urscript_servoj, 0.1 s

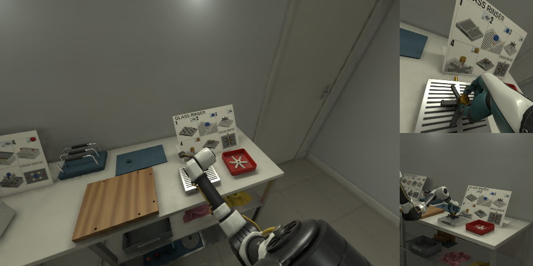R joints 12 15 98 -6 -77 47, 504 -363 76, 11 11 -99, 73 -68 1, 11, tips 13 29 124, 15 65 125, 6 45 63, -10 43 56, -22 42 51. Torso joints 447. Base. Head -36 36. Camera 63 -56 705, 66 -47 -59, -58 -81 0
servoj([0.2094, 0.2552, 1.7106, -0.1013, -1.3482, 0.8181])
rq_move(226)
set_thumb([0.013, 0.029, 0.124])
set_index([0.015, 0.065, 0.125])
set_middle([0.006, 0.045, 0.063])
set_ring([-0.010, 0.043, 0.056])
set_little([-0.022, 0.042, 0.051])
set_torso([0.447])
set_base([0.000, 0.000, 0.0000])
set_head([-0.6220, 0.6268])

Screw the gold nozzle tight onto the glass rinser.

servoj([0.2073, 0.1383, 1.6622, -0.4112, -1.3825, 1.3754])
rq_move(255)
set_thumb([0.017, 0.047, 0.118])
set_index([0.018, 0.046, 0.119])
set_ring([-0.010, 0.044, 0.055])
set_base([0.000, 0.000, 0.0001])
set_head([-0.6201, 0.6265])
